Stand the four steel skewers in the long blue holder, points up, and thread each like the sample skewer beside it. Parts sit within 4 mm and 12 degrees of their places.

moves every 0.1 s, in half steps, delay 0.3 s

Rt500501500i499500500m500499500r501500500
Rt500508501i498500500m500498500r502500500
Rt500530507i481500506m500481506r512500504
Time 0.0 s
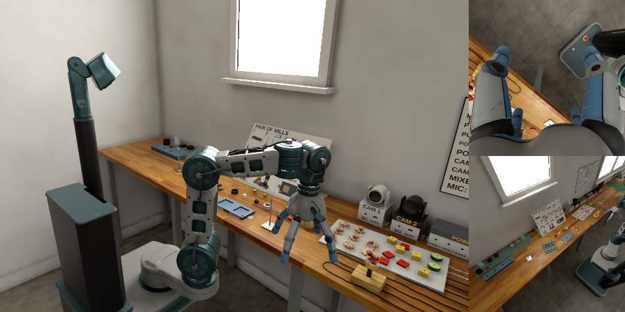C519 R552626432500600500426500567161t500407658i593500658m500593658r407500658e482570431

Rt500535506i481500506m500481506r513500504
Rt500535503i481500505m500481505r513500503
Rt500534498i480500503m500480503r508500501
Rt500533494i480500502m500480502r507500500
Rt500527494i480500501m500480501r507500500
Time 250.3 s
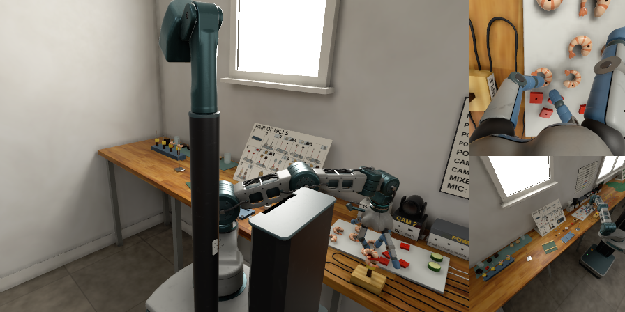C519 R631667483506599508598492520020t500480658i624500638m500519657r376500638e556596470

hold
hold
hold
hold
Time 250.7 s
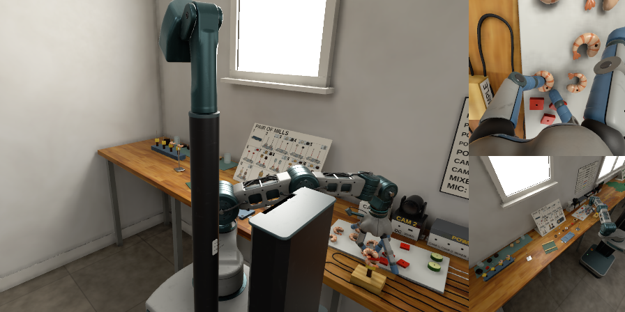C519 R631669483507600507598492519020t500481658i624500638m500519657r376500638e556597471

Rt500501500m500495500
hold
Rm500495500
Rt500502499m500499499
Rt500505498i498500502m500495497r502500502
Rt500506497i494500505m500493496r506500505
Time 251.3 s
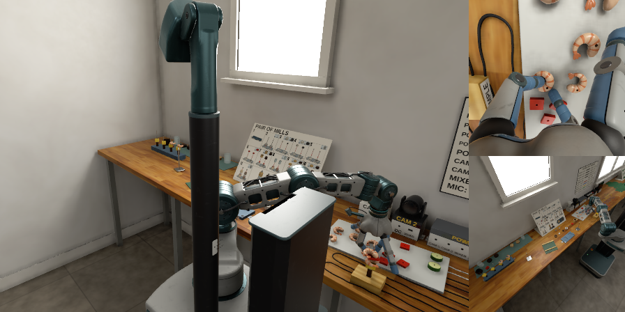C519 R631669483507600507598492519016t500481658i624500638m500516658r376500638e556598471

Rt500505498i493500506r507500506
Rt500503499i493500506m500495498r507500506
Rt500502499i494500505m500496498r507500505
Ri497500502r504500503
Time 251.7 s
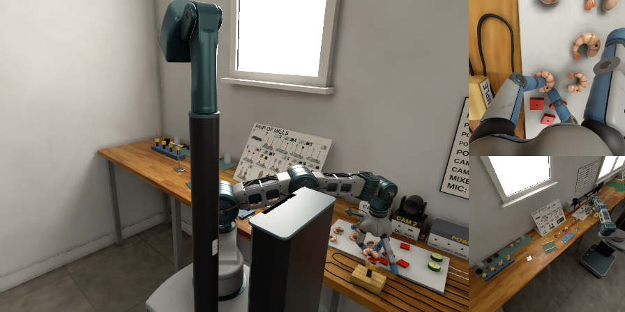C519 R631669483507600507598492519013t500483657i620500641m500515657r380500641e556598471

Rt500502499i501500500r501500501
Rr502500501
Ri499500500r501500501
R500496500i500500499r500500499
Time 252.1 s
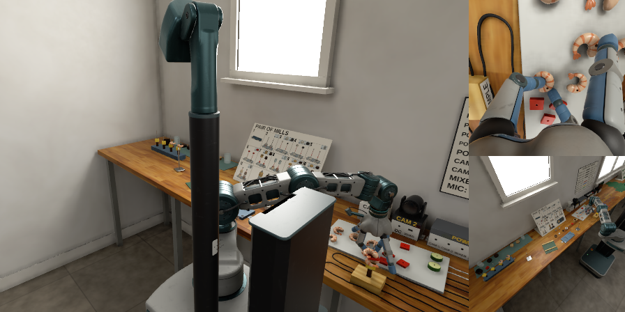C519 R632669483507600507598492519014t500483657i616500645m500515657r386500647e556598471

R499478502497500503500i499500500r501500500
R498458506493500508500i497500502r500500499
R487436521491500510500r501500501
R475424540491500508500
R460424561
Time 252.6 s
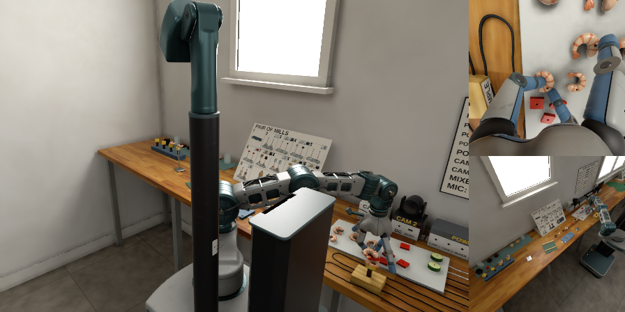C519 R631666483505600505598494519014t500482657i615500645m500515657r388500647e557596472

R453432571t500503499i499500501r502500501
R449436576t500502499i499500501r502500501
R448436578500498500500
R446438577503498499500
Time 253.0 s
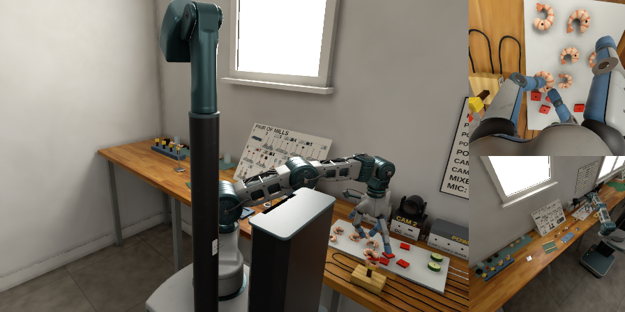C519 R624650494501600501598499519014t500482657i611500648m500515657r388500648e553589479

R448438574r499500500
R449438574t500503499
R449438576502498501500t500504499i499500501m500495498r501500501
R449440576i497500501m500494497r501500500
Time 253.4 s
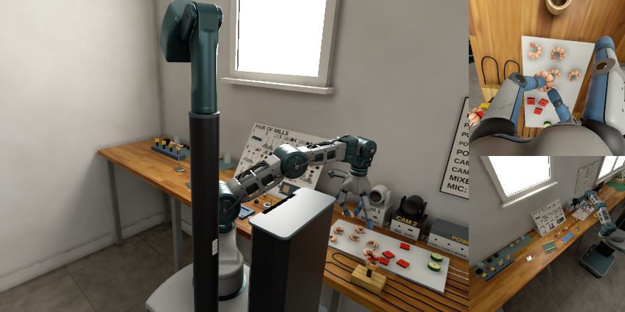C519 R615639509502600502598498520014t500482657i611500649m500515657r390500649e545578484

R451442570t500504498i497500502m500493497
R454448565503500499500t500504498i497500502r503500502
R461454557i495500503r506500504
R467464546502498501500i496500502r507500504
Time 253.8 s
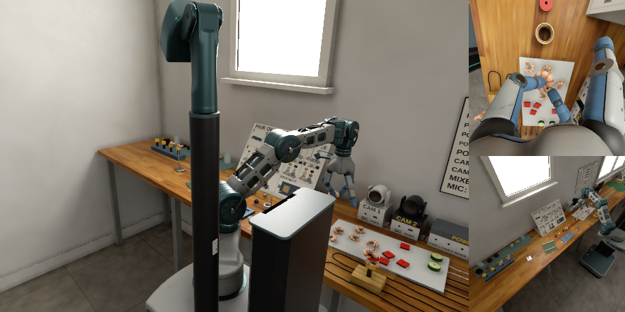C519 R603624527503600502598497521013t500483657i608500650m500515657r390500649e540568488

R477474533502498501500r503500502e519472481
R485484522i497500501r502500501e519482479
R488490513e517488480
R492498504
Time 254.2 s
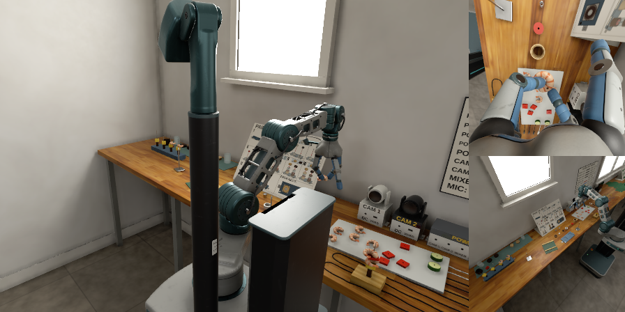C519 R596616536503600503598496521013t500483657i604500652m500515657r396500653e541562488

Ri501500500m500494497
Rt500502499i504500498m500496498r498500499
Ri506500497r495500497
Ri506500497r494500496
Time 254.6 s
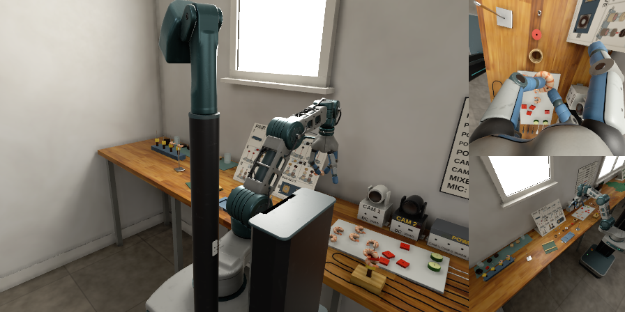C519 R595613539503600503598496521013t500483657i602500653m500515657r397500653e543560486

Ri505500497
hold
Ri502500498r498500499 B502500500
B505500500
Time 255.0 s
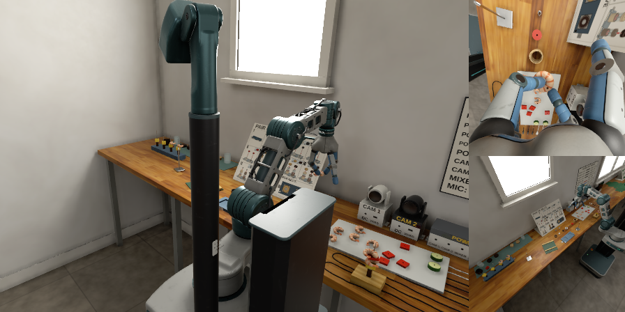C519 R595614539503600504598496521014t500483657i609500650m500515657r391500650e543560485

B509500500
B513500500
B517500499
B521500499
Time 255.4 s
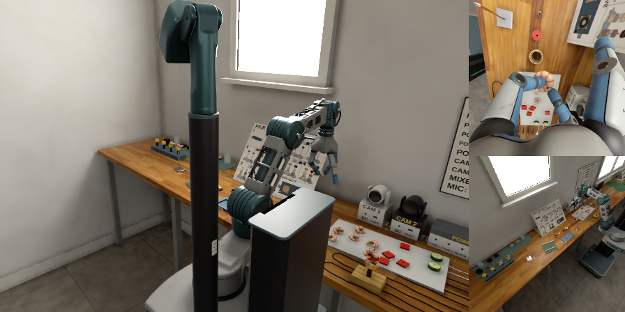C519 R594614540503600504598496521014t500483657i610500648m500515657r389500649e542560487

B525500499
B529500499
B532500499
B535500498
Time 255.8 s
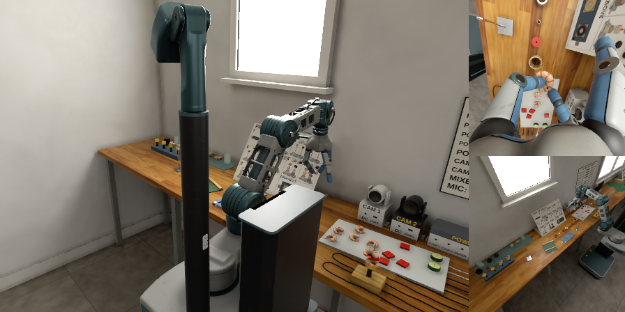C519 R587614546503600504598496521014t500483657i611500648m500515657r389500649e535560492

B539500498
B542500498
B545500498
B548500498
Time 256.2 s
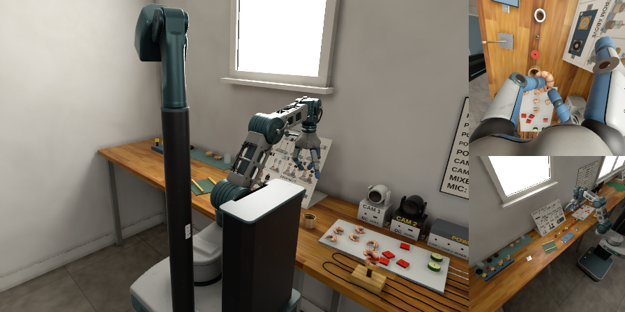C519 R578614554503600504598496521014t500483657i611500648m500515657r389500649e524560503

B552500498
B555500498
B557500498
B559500498
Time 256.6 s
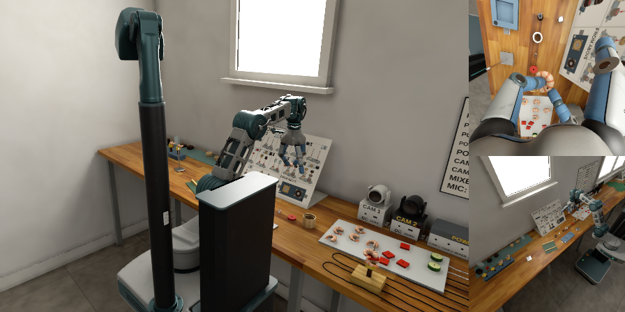C519 R561614569503600504598496520014t500483657i611500648m500515657r389500649e509560516

B562500498
B564500497
B566500497
B568500497
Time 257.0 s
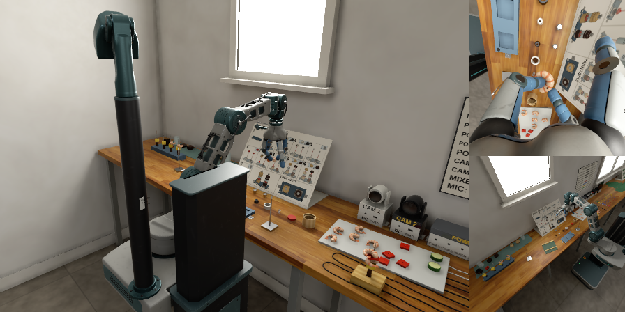C519 R545614584503600504598496520014t500483657i611500648m500515657r389500649e491560534

B570500497
B571500497
B572500497
B573500497
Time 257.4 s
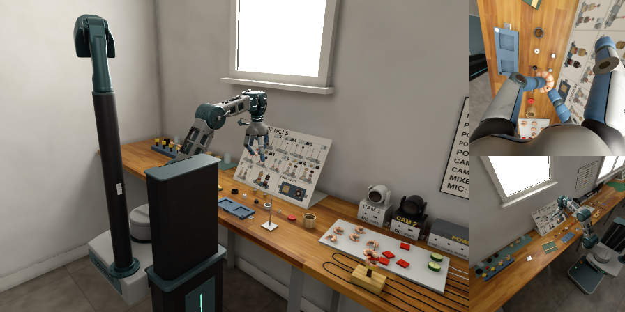C519 R522614606503600504598496519014t500483657i611500648m500515657r389500649e470560554

B574500497
B575500497
B576500497
B576500497
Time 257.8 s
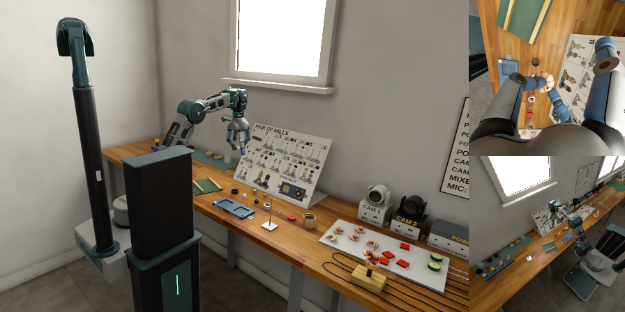C519 R500614627503600503598496518014t500483657i611500648m500515657r389500649e447560575

B576500497
B576500497
B576500497
B576499497
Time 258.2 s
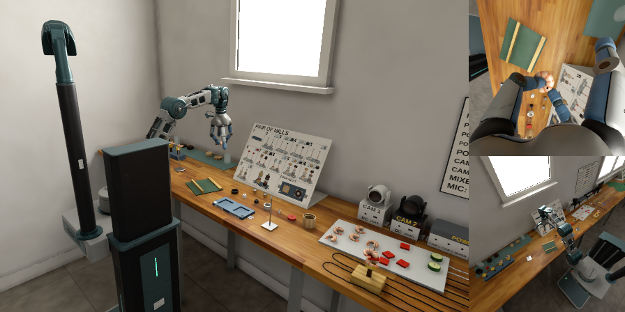C519 R477614649503600503598496517014t500483657i611500648m500515657r389500649e424560598

B575499497
B574500499
B572500500
B571500498
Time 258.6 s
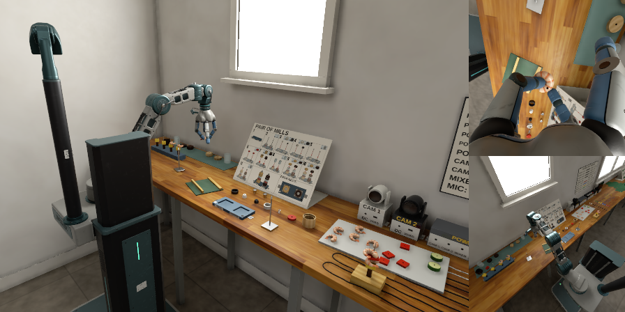C519 R458614669503600503599496516014t500483657i611500648m500515657r389500649e401560621

B570500497
R500500500 B568500497
B566500497
B565500497
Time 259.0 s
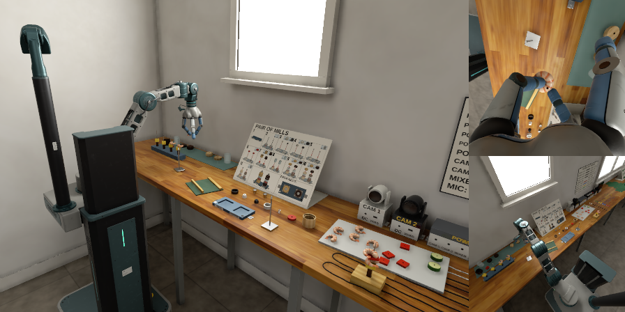C519 R436614691503600503599496516014t500483657i611500648m500515657r389500649e379560643

B563500498
B560500498
B557500498
B554500497
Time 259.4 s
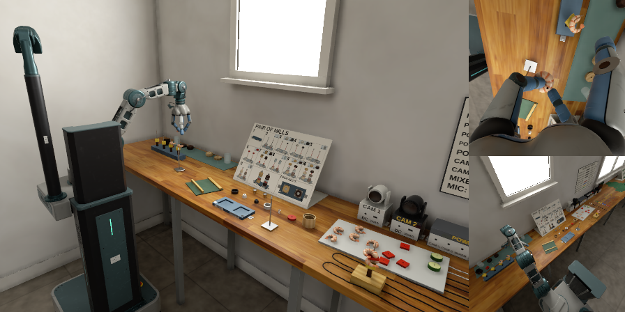C519 R414614713504600503599496515014t500483657i611500648m500515657r389500649e360560663

B552500498
B549500498
B546500498
B543500498
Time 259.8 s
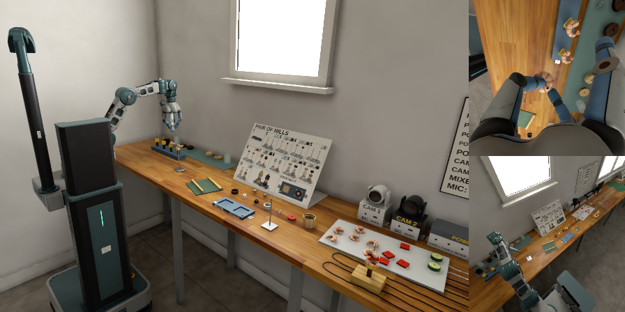C519 R398614729503600503599496514014t500483657i611500648m500515657r389500649e343560679

B540500499
B536500499
B532500499
B529500499
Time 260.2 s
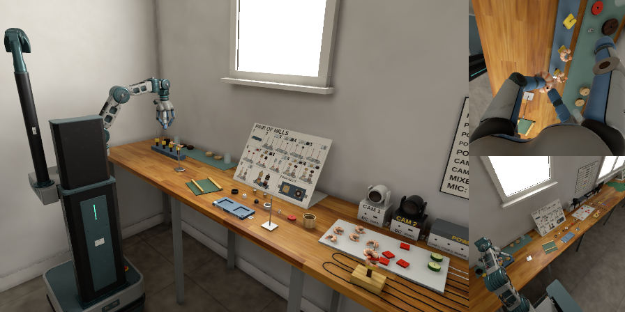C519 R387614741504600503599496514014t500483657i611500648m500515657r389500649e330560693

B526500499
B522500499
B518500499
B514500500
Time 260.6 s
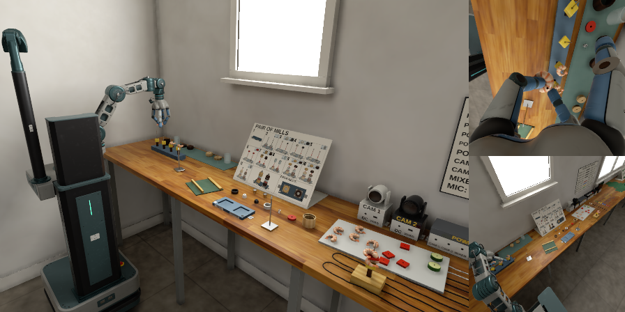C519 R377614752504600503599496514014t500483657i611500648m500515657r389500649e322560702

B510500500
B506500500
hold
hold
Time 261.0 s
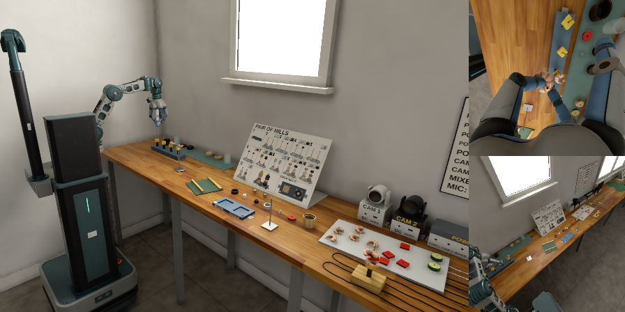C519 R373614756504600503599496513014t500483657i611500648m500515657r389500649e317560707

hold
R496514511499500502500e497512518
R494532525497500503500e497522537
R490546539494500505500e499536550
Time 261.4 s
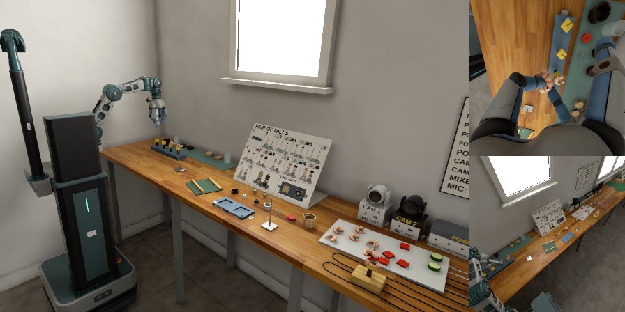C519 R372614756504600503599496513014t500483657i611500648m500515657r389500649e317560707

R491550543494500505500e503544551
R492546537497498503500e499542544
R495536530499496502500e494534534
R495524522500496500500e494528525
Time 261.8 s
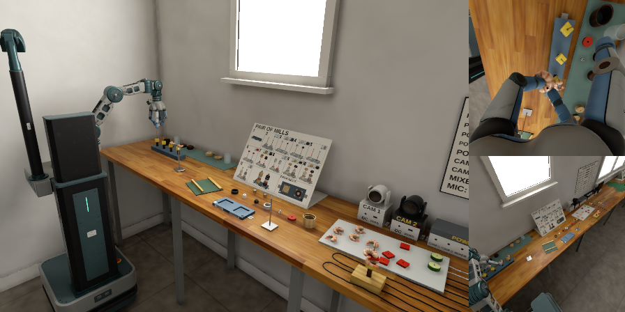C519 R371621762501600501599499514014t500483657i611500648m500515657r389500649e317566716

R498514514e497522518
R500508506501498498500e498512508
hold
hold
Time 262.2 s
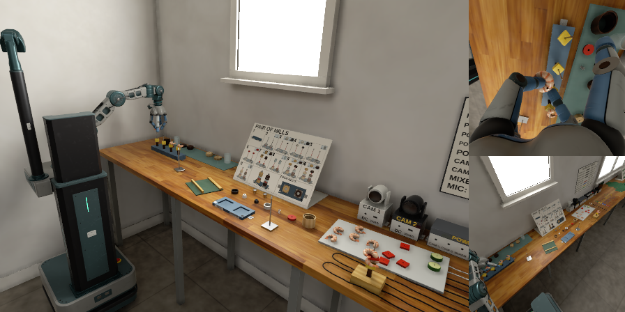C519 R369629768500600500599501516014t500483657i611500648m500515657r389500649e316572721

hold
hold
hold
Re492502506
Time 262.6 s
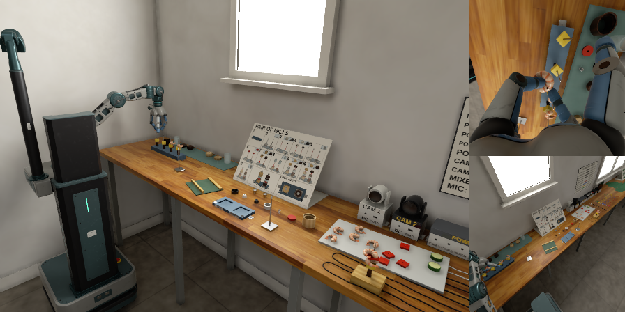C519 R370629768500600500599500516014t500483657i611500648m500515657r389500649e316573721

Re487498508
Re488498511
Re491496508
R507500504499500502500e505498506
R513502512499500504500
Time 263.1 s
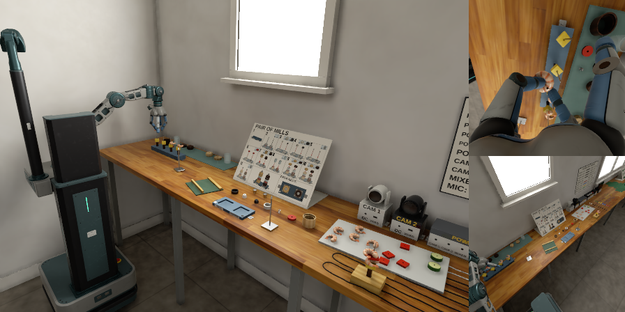C519 R369629768500600500599500517014t500483657i611500648m500515657r389500649e315573722

R519504519500500508500e539534531
R524510522503500511500e552558529
R521516527503500511500e564574518
R519518514
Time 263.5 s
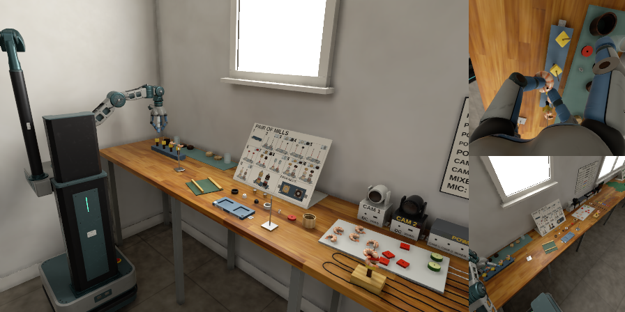C519 R372629770498600499599502516014t500483657i611500648m500515657r389500649e319575725

R509518505t500503499m500495498
R499522504t500502499i499500501m500496498
R497528501
R501542498i501500500
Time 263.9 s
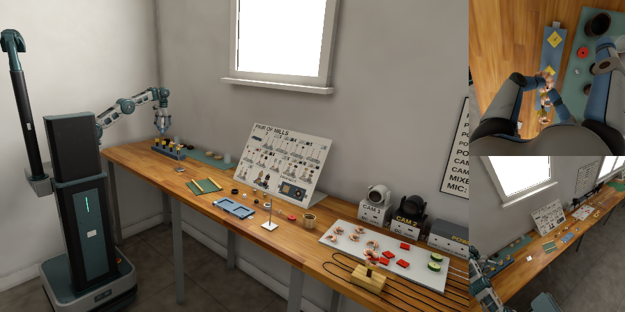C519 R375632773493600500598507516014t500483657i611500648m500515657r389500649e328585728

R500556500i501500500
R497560501
R498552499
R500538500t500503499i502500499r499500499
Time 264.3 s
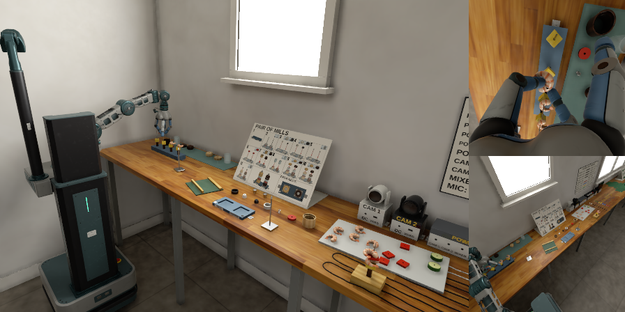C519 R375639773492600501598508516014t500482657i611500648m500515657r389500649e325589731

R500526500
R500514500i503500498
Ri504500497
hold
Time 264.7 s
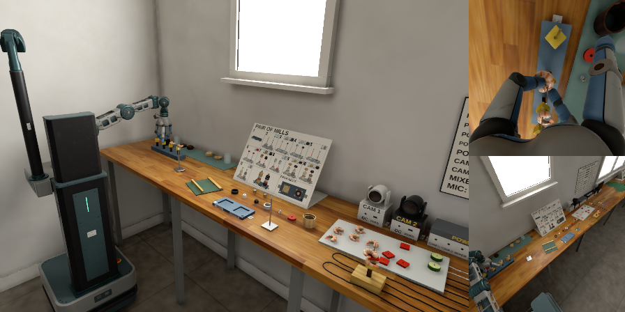C519 R375649774492600500598507516014t500482657i613500648m500515657r389500648e324595734

hold
Rt500502500m500497499
Rt500501500i499500501m500499500
Rt500499500m500501500
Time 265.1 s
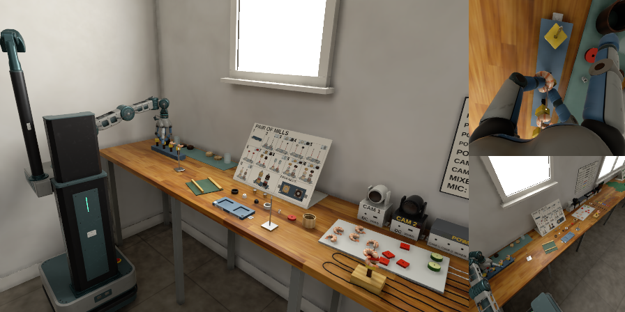C519 R375650774493600500598507516014t500482657i616500645m500515657r388500648e324596734

Rt500498500m500502500
hold
hold
R498496499
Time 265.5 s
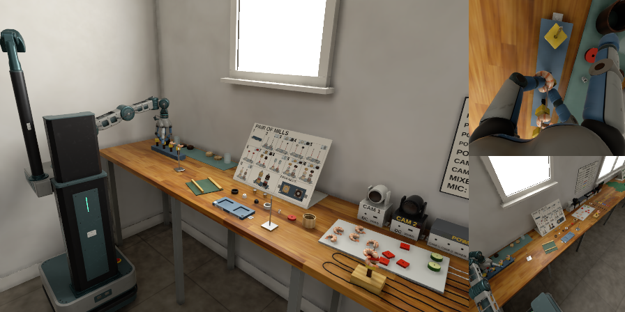C519 R375650774493600500598507516016t500481658i615500646m500516657r388500648e323596734

R498480499t500500499
R497458495500502500500
R494436479500508500500i503500497m500501500r495500497
R487424462503516499500i506500495m500502500r492500494
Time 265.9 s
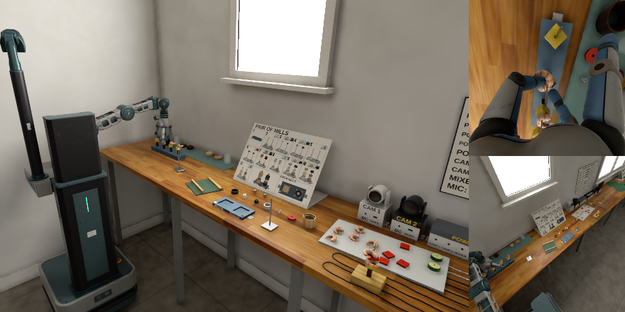C519 R375649774493600500598507516018t500480658i615500646m500517657r388500648e323594734

R476422444503524497500i506500495r491500493
R468430434501530496500t500500501i506500495r493500494
R468436427499532496500r495500495
R470440428497530495500
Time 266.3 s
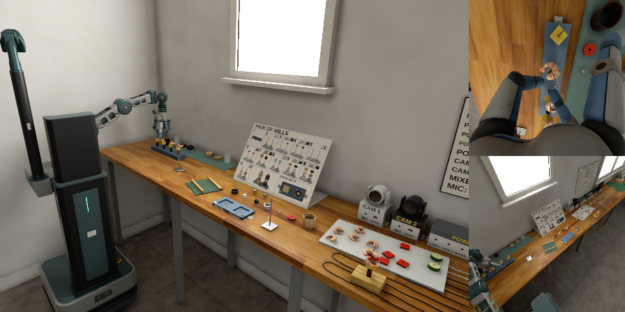C519 R371633765495600503600505503020t500480657i620500641m500519657r381500642e319582729

R472446435497526495500i502500498r498500498
R476454444499524496500i501500499
R481466454499520497500
R485474466498514499500
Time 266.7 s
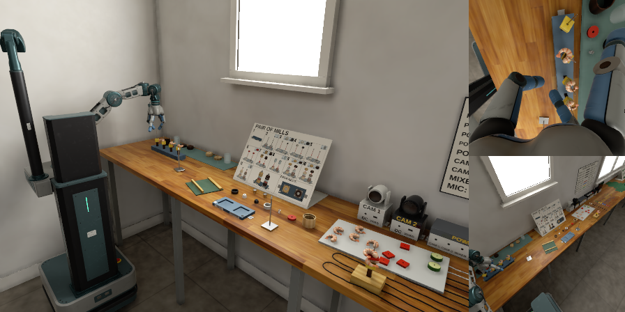C519 R366622753499600504599502485020t500480658i623500639m500519657r377500638e308569722

R491482476498510499500
R494490486498506499500
R496496492
hold
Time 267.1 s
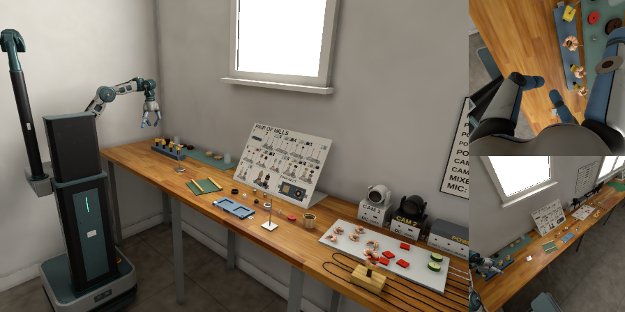C519 R363615745501600505597500474020t500480658i624500638m500519657r376500638e302563717

hold
hold
hold
hold
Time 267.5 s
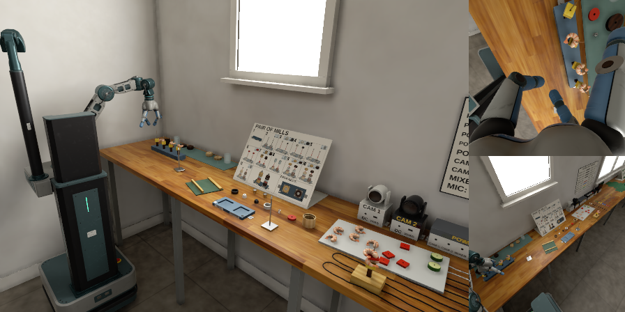C519 R363615744501600504596500473020t500480658i624500638m500519657r376500638e302562716

B497500499
B493500499
B488500500
B485500501
B482500501
B478500501
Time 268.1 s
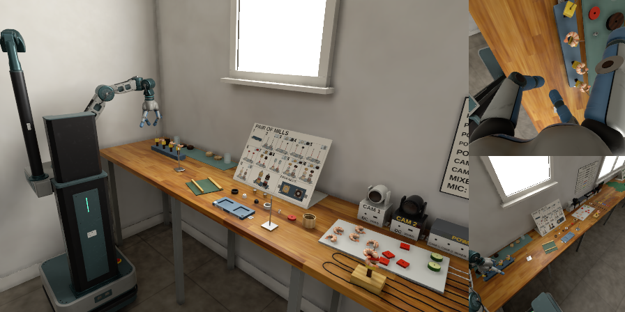C519 R365615742501600504596500473020t500480658i624500638m500519657r376500638e304562714

B474500501
B471500501
B468500501
B464500501
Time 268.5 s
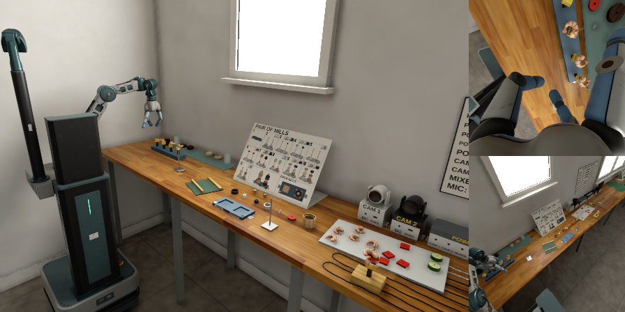C519 R371615736501600504596500473020t500480658i624500638m500519657r376500638e310562707

B460500501
B457500501
B455500502
B452500502
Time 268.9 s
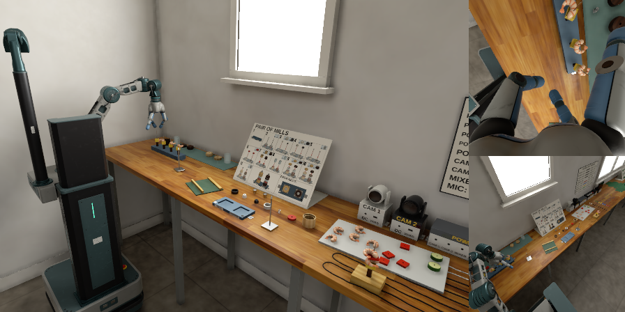C519 R380615726501600504596500473020t500480658i624500638m500519657r376500638e321562696

B449500502
B446500502
B444500502
B441500502
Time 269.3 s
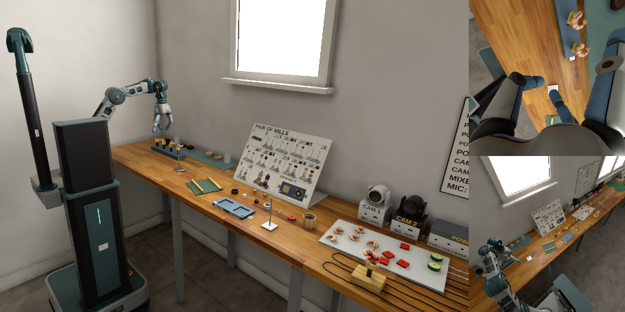C519 R393615712501600504596500474020t500480658i624500638m500519657r376500638e335562681

B439500501
B437500501
B435500502
B433500502
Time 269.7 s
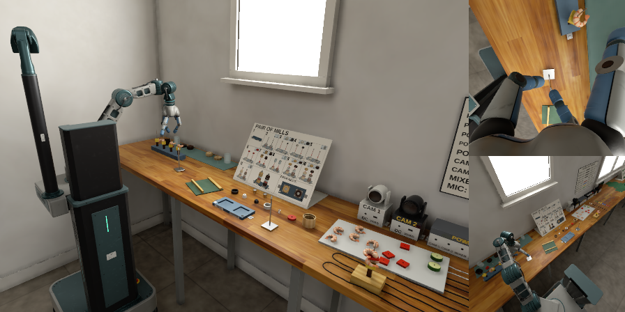C519 R410615695501600504597500474020t500480658i624500638m500519657r376500638e352562663

B431500502
B429500502
B428500503
B427500503
